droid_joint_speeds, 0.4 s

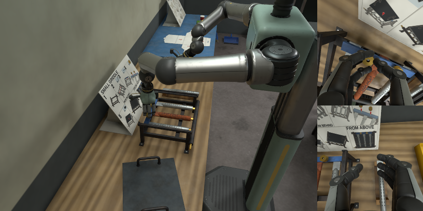R joints 72 65 -94 131 -51 -52 -135, 515 -252 194, 63 2 -77, 4 -100 1, 34, tips 0 -27 145, 23 25 147, 0 25 147, -23 25 147. L joints 84 10 -106 72 -71 0 -95, 568 41 111, 0 -1 -100, 38 -93 0, 23, tips 0 16 144, 23 0 140, 0 -24 147, -23 -1 141. Torso joints 820. Base. Camera 286 985 933, 18 -76 -62, -97 -23 -1

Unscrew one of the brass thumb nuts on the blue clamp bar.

[0.00, 0.01, 0.00, 0.01, 0.00, 0.00, 0.00, 0.73, 0.000, 0.000, 0.000, 0.000, 0.000, 0.000, 0.000, 0.000, 0.000, 0.000, 0.000, 0.000, -0.03, 0.01, 0.07, 0.00, -0.05, -0.06, 2.07, 0.94, 0.000, 0.010, 0.006, 0.000, -0.004, 0.003, 0.000, -0.006, 0.005, 0.000, -0.006, 0.003, 0.000, 0.000, 0.000, 0.000]
